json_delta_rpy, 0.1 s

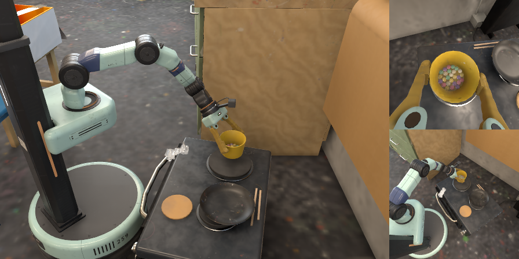R 393 -350 93, 15 -67 -73, -99 -16 -5, 93. Camera -335 -879 809, 57 56 -60, 70 -71 1

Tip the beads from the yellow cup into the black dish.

{"arm": {"position": {"x": -4.1, "y": -5.4, "z": 3.3}, "rotation": {"roll": -0.3, "pitch": -3.0, "yaw": -3.1}, "grip": 0.91}}
